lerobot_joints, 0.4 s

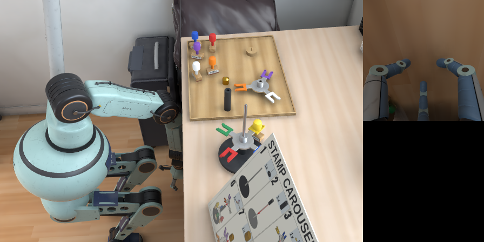R joints -18 107 58 -49 6 24, 304 146 39, -3 -1 -100, 74 67 -3, 62, tips 0 -39 147, 34 20 147, -34 19 147. Torso joints 10. Base. Camera 252 -887 1644, 6 67 -74, 98 -17 -7
{"j1.pos": -18.3, "j2.pos": 106.9, "j3.pos": 57.8, "j4.pos": -48.5, "j5.pos": 6.0, "j6.pos": 23.9, "grip.pos": 44, "thumb_x.pos": 0.0, "thumb_y.pos": -38.9, "thumb_z.pos": 146.5, "index_x.pos": 33.9, "index_y.pos": 19.6, "index_z.pos": 146.6, "middle_x.pos": -33.9, "middle_y.pos": 19.4, "middle_z.pos": 147.0, "t1.pos": 9.5, "forward.pos": 0.0, "left.pos": 0.0, "turn_left.pos": 0.0}

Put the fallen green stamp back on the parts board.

{"j1.pos": -6.4, "j2.pos": 108.0, "j3.pos": 54.2, "j4.pos": -15.8, "j5.pos": 5.8, "j6.pos": -4.0, "grip.pos": 44, "thumb_x.pos": 0.0, "thumb_y.pos": -39.0, "thumb_z.pos": 146.5, "index_x.pos": 34.0, "index_y.pos": 19.7, "index_z.pos": 146.6, "middle_x.pos": -34.0, "middle_y.pos": 19.3, "middle_z.pos": 147.0, "t1.pos": 9.5, "forward.pos": 0.0, "left.pos": 0.0, "turn_left.pos": 0.0}
